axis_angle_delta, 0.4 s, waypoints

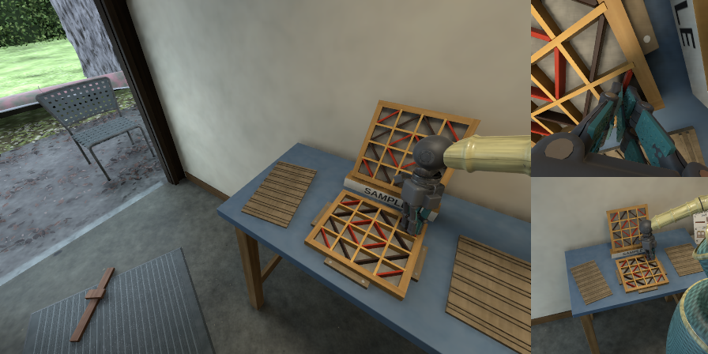R 661 -388 40, -19 -5 -98, 26 -97 0, 5. Base. Camera 173 -46 607, 76 13 -64, 14 -99 -4

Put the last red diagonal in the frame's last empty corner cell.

position: 0.0 0.0 -0.3; rotation: -0.33 0.94 0.04 0.4; gripper: 0.0
base: 0.0 0.0 0.0
